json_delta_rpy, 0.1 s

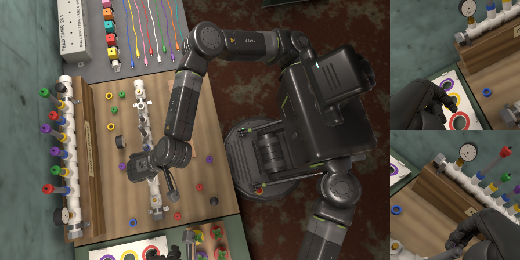R 595 79 174, 0 0 -100, 100 0 0, 9, tips 15 34 124, 23 57 125, 6 58 125, -10 43 56, -22 42 51. L 575 304 163, 0 -24 -97, -100 0 0, 26, tips 15 -19 124, 15 -76 125, 6 -44 74, -10 -41 66, -21 -40 59. Base. Camera 464 193 991, -6 -27 -96, -98 19 0

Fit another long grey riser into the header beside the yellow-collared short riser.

{"right": {"position": {"x": -0.1, "y": 0.3, "z": -2.3}, "grip": 0.00}}
